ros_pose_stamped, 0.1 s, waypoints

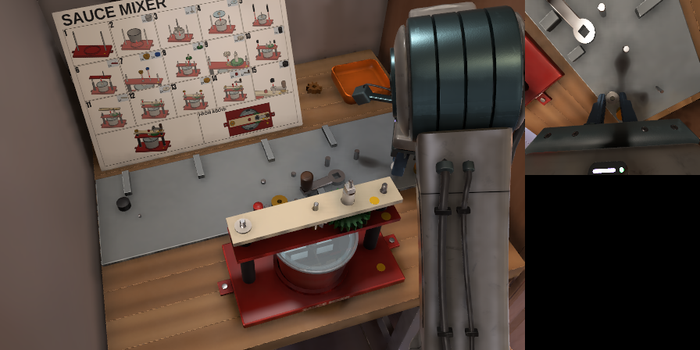R 488 -252 924, 0 0 -100, 78 -63 0, 23. Camera 60 196 1599, 59 -24 -77, -42 -91 -4
pose: {position: {x: 0.4882, y: -0.2521, z: 0.9239}, orientation: {x: 0.903, y: 0.430, z: 0.001, w: 0.001}}
gripper: {position: 0.0234}

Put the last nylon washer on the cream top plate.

pose: {position: {x: 0.4833, y: -0.2387, z: 0.9739}, orientation: {x: 0.902, y: 0.431, z: 0.002, w: 0.001}}
gripper: {position: 0.0206}
